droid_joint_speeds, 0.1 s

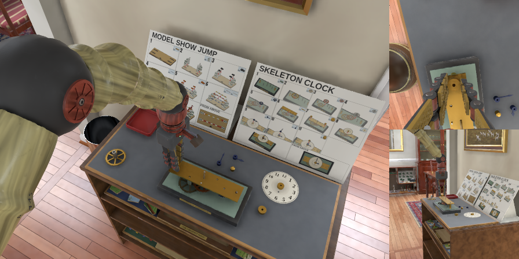R joints -4 24 33 81 0 40 -77, 647 47 115, 1 0 -100, 99 -14 1, 23. Torso joints 259. Base. Camera 200 -225 895, 58 27 -77, 44 -90 1

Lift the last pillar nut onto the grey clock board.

[-0.01, -0.01, -0.01, 0.00, -0.05, 0.02, -2.04, 0.87, 0.000, 0.000, 0.000, 0.00]
